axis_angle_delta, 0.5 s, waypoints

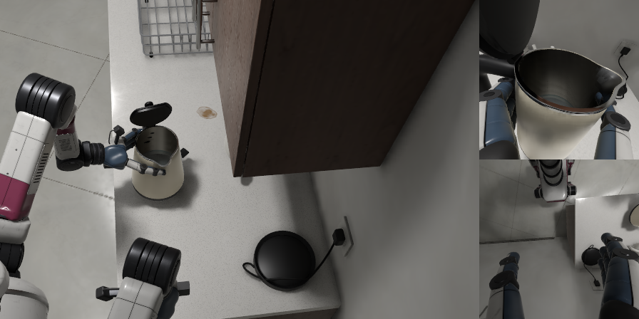R 389 31 1416, 0 0 -100, 0 100 0, 126, tips 0 -75 145, 23 74 147, 0 74 147, -23 74 147. L 404 586 1097, 93 14 -33, 19 -97 13, 123, tips 0 70 146, 23 -64 147, 0 -70 147, -23 -73 147. Camera 402 -292 2463, 15 52 -84, 99 -14 9

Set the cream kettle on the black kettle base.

right position: -0.1 -0.2 0.1; rotation: 0.93 -0.28 -0.23 0.1
left position: 15.0 -12.3 0.7; rotation: 0.08 -0.02 1.00 10.2; gripper: 10.8; thumb: 0.0 -2.6 0.5; index: 0.0 1.9 0.3; middle: 0.0 1.7 0.4; ring: 0.0 1.7 0.5
